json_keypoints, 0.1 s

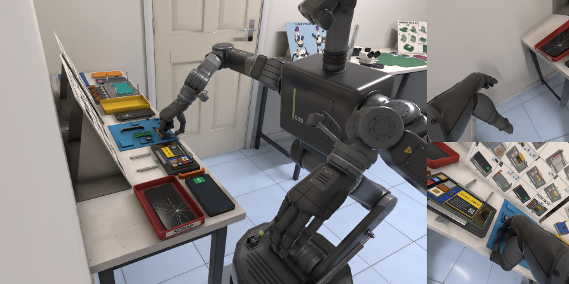R 416 -345 809, 0 5 -100, 100 -8 0, 7, tips 18 31 107, 18 61 108, 7 45 63, -10 43 56, -22 41 51. L 453 301 939, 0 0 -100, -100 0 0, 96, tips 15 12 123, 21 -106 124, 4 -106 125, -13 -107 122, -28 -104 102. Base. Camera 815 554 1341, -47 -73 -49, -85 52 6
{"right": {"points": [415.5, -350.4, 929.2, 402.6, -343.8, 809.3, 429.4, -345.9, 809.3], "thumb": [18.3, 31.1, 106.5], "index": [18.1, 61.3, 107.8], "middle": [6.7, 44.8, 63.0], "ring": [-10.2, 43.4, 55.7], "little": [-21.8, 41.4, 51.0]}, "left": {"points": [453.0, 301.0, 1059.2, 394.9, 301.0, 939.3, 510.9, 301.0, 939.1], "thumb": [15.0, 12.0, 123.1], "index": [21.1, -105.7, 124.2], "middle": [4.0, -106.2, 125.3], "ring": [-12.6, -106.9, 121.5], "little": [-28.2, -104.4, 102.2]}, "base": [0.0, 0.0, 0.000]}

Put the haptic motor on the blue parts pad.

{"right": {"points": [415.6, -350.0, 929.3, 400.6, -343.5, 809.4, 431.4, -345.9, 809.4], "thumb": [17.3, 28.1, 106.5], "index": [17.1, 64.3, 107.8], "middle": [6.7, 44.8, 62.9], "ring": [-10.3, 43.7, 55.4], "little": [-21.4, 41.1, 51.7]}, "left": {"points": [453.1, 301.0, 1059.1, 394.9, 301.0, 939.2, 510.9, 301.0, 939.0]}, "base": [0.0, -0.1, 0.000]}
